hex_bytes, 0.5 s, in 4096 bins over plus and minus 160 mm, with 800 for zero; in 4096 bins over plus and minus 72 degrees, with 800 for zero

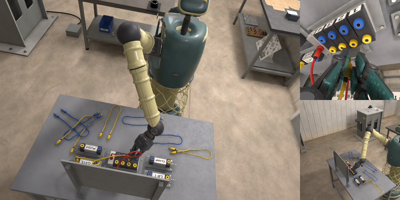R 37 1152 484, -45 83 -34, 60 0 -80, 13. Base. Camera 1299, 9 79 61, 99 -11 0

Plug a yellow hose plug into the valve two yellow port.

7C382289D8009577F4EEF800800800
